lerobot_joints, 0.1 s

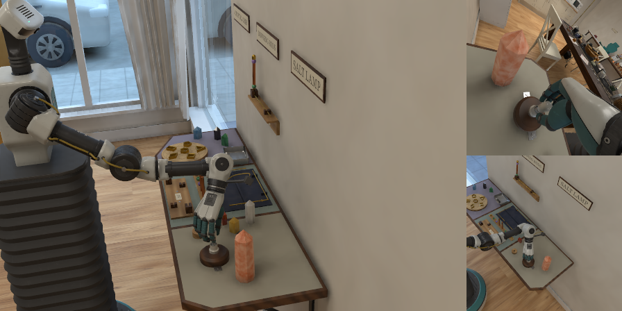R joints 51 9 37 -27 -106 116, 528 -418 89, 0 0 -100, -60 -80 0, 25, tips 14 27 124, 21 67 126, 3 67 126, -13 63 122, -28 64 109. Torso joints 445. Base. Camera 330 -1784 1049, 17 88 -44, 98 -21 -4
{"j1.pos": 50.8, "j2.pos": 8.8, "j3.pos": 36.8, "j4.pos": -27.3, "j5.pos": -105.7, "j6.pos": 116.1, "grip.pos": 26, "thumb_x.pos": 13.6, "thumb_y.pos": 27.5, "thumb_z.pos": 124.1, "index_x.pos": 21.3, "index_y.pos": 66.7, "index_z.pos": 125.6, "middle_x.pos": 3.4, "middle_y.pos": 67.5, "middle_z.pos": 125.5, "ring_x.pos": -12.6, "ring_y.pos": 62.7, "ring_z.pos": 121.9, "little_x.pos": -27.5, "little_y.pos": 64.1, "little_z.pos": 109.0, "t1.pos": 445.2, "forward.pos": 0.0, "left.pos": 0.0, "turn_left.pos": 0.0}

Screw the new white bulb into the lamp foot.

{"j1.pos": 41.6, "j2.pos": 8.6, "j3.pos": 53.3, "j4.pos": -30.3, "j5.pos": -102.7, "j6.pos": 98.6, "grip.pos": 34, "thumb_x.pos": 14.4, "thumb_y.pos": 23.2, "thumb_z.pos": 124.0, "index_x.pos": 21.3, "index_y.pos": 69.7, "index_z.pos": 125.6, "middle_x.pos": 4.4, "middle_y.pos": 70.5, "middle_z.pos": 125.5, "ring_x.pos": -12.6, "ring_y.pos": 70.7, "ring_z.pos": 121.9, "little_x.pos": -27.5, "little_y.pos": 71.5, "little_z.pos": 108.9, "t1.pos": 445.2, "forward.pos": 0.0, "left.pos": -0.1, "turn_left.pos": 0.0}
